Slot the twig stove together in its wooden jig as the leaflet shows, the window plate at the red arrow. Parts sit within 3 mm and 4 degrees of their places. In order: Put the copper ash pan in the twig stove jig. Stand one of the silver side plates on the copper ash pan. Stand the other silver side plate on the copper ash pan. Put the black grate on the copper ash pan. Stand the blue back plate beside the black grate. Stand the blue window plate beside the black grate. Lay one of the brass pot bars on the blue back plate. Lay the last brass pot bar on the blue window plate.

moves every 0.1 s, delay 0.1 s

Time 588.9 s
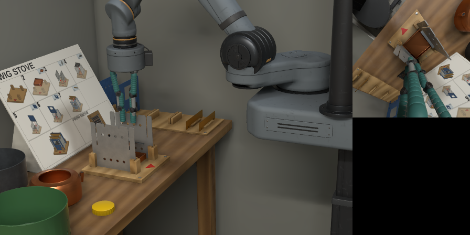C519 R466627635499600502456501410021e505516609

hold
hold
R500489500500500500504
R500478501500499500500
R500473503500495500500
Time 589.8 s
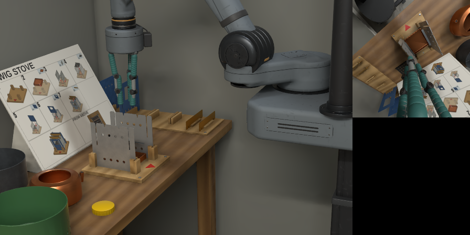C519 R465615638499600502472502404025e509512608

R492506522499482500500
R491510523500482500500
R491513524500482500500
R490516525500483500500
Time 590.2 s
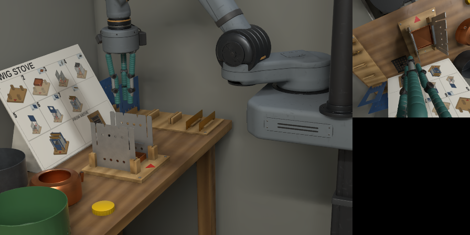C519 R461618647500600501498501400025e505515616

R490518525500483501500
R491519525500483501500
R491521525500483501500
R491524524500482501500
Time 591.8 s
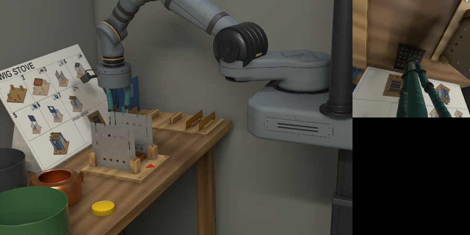C519 R453649670499600500558501418025e489538640

R500516501
R500510500
hold
hold
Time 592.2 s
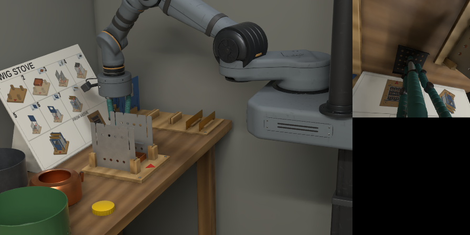C519 R453655670499600500558501418025e488542642

hold
R500500500500500500475
hold
hold
hold
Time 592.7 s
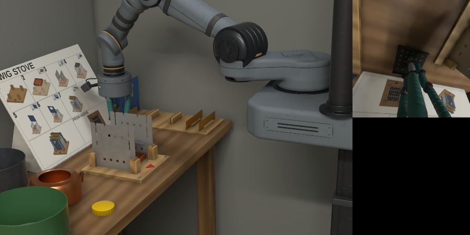C519 R453655670499600500558501418018e488542642

hold
hold
hold
hold
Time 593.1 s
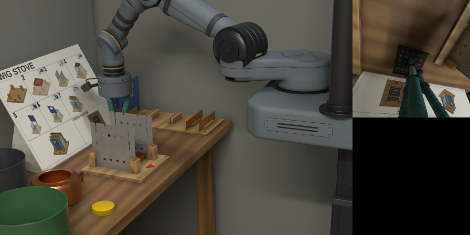C519 R453655670499600500558501418005e488542642

hold
hold
R500486500
R500472500
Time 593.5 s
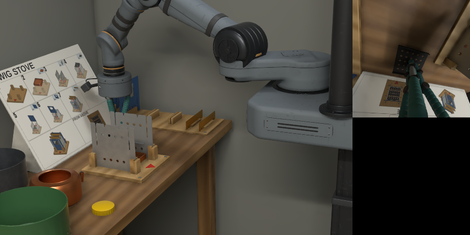C519 R453655670499600500558501418004e488542642

R501458500
R500451499499500500500
R500448495498500500500
R502449489498500500500
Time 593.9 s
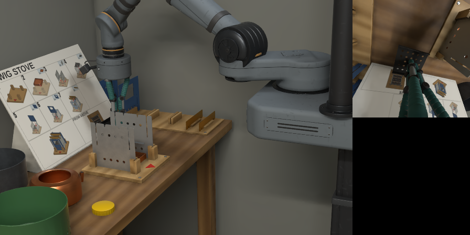C519 R453639670499600500558501418004e492532639

R504455477498500501500
R505463465498500500500
R507474456498501500500
R508483451498501500500
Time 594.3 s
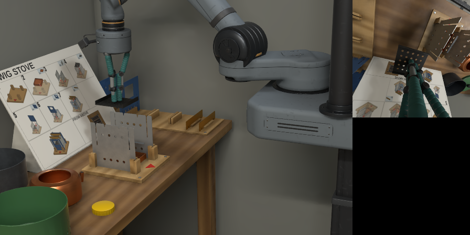C519 R454620661497600498558500418004e499521630

R509488449498500500500
R509490448497500500500
R508494449497501500500
R508498451
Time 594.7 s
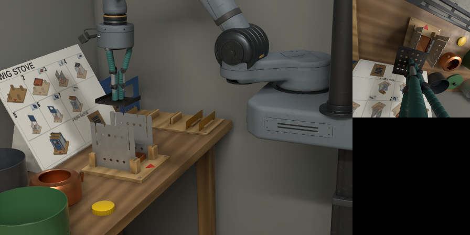C519 R458613639496600495557499418004e506513615

R506505463498500499500
R504510477
R501508491499500500500
R500503499
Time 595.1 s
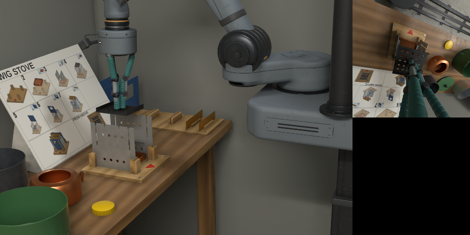C519 R460615622496600493557496418004e508511606

hold
hold
R500505500500501500500
R500510501
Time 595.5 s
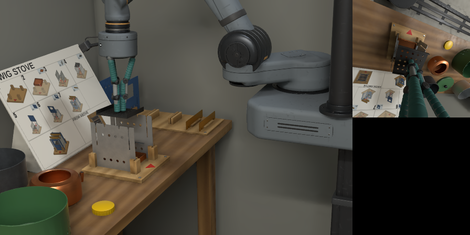C519 R460616622496600493556496418004e508511606

R501510502
R501509502
R501510502
R501511501501500499500
